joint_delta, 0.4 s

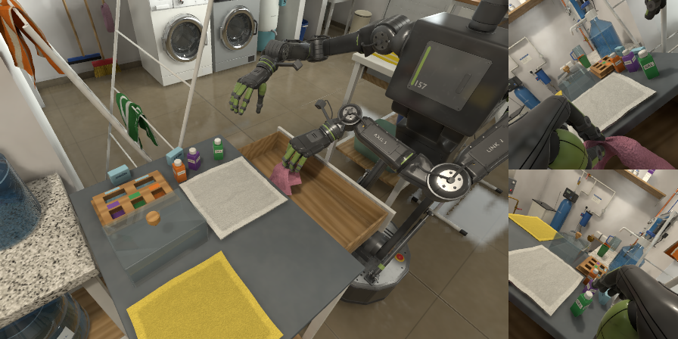R joints -11 62 17 114 69 -45 4, 475 -384 991, 36 19 -92, 91 17 39, 89, tips 15 -5 124, 21 97 127, 4 99 125, -13 100 122, -27 96 106. L joints 51 -5 -79 90 -3 -81 78, 474 -179 909, 31 -17 -94, -93 15 -34, 2, tips 16 -36 123, 22 -50 126, 4 -55 122, -12 -47 122, -28 -49 109. Torso joints 448. Base. Camera 982 231 1495, -48 -53 -70, -78 62 6

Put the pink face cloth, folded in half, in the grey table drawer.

R501501500500501499501501t500500500i500504498m500500500r500500500l499503499 L490538480528508503520498t504468484i496523489m500503499r500500500l500499500 T499 B500500500
